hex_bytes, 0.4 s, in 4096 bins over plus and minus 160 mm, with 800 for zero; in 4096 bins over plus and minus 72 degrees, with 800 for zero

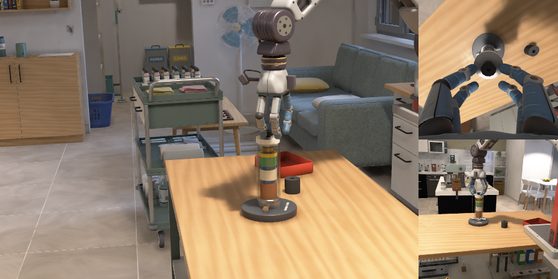R 146 358 1595, 0 100 0, 42 0 91, 38, tips 19 -27 146, 18 27 147, -18 27 147, -18 -27 146. Camera 572, -1 23 97, 100 3 0

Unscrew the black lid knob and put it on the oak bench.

8037FF8118008007F2C1A80084A7F68007C17FF8007CA7FE80083B7FF
